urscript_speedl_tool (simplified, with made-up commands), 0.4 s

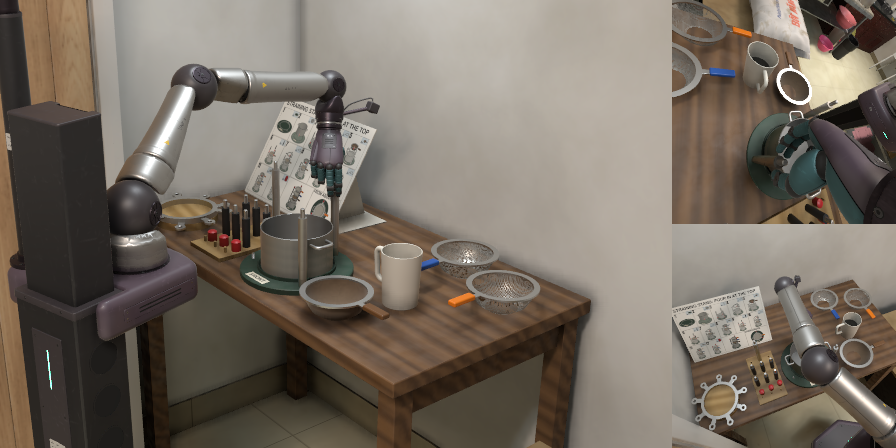R 7 749 2156, 2 97 26, -4 26 -96, 24, tips 14 27 124, 24 66 125, 6 66 125, -10 40 66, -21 39 59. Base. Camera 937, 0 36 93, 100 -1 0

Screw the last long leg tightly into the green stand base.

speedl(in_tool([-0.062, -0.079, -0.077, 0.01, -0.31, -1.17]), a=5)
rq_move(189)
set_thumb([0.000, 0.000, 0.000])
set_index([0.000, 0.000, 0.000])
set_middle([0.000, 0.000, 0.000])
set_ring([0.000, 0.000, 0.000])
set_little([0.000, 0.000, 0.000])
set_base([0.000, 0.000, 0.000])
